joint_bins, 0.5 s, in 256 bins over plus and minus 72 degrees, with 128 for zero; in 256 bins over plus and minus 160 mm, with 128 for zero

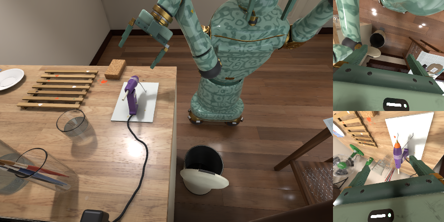R joints 119 -8 28 99 49 145 42, 576 -468 1071, 43 -58 -69, 11 79 -60, 110. L joints 169 -1 -77 64 -114 161 -168, 411 -34 1117, 0 0 -100, 0 100 0, 110. Torso joints 50. Camera 1052 -319 1381, -61 -9 -78, -8 100 -5

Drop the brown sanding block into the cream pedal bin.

163 141 168 113 103 124 115 255 129 128 128 127 128 128 127 255 127
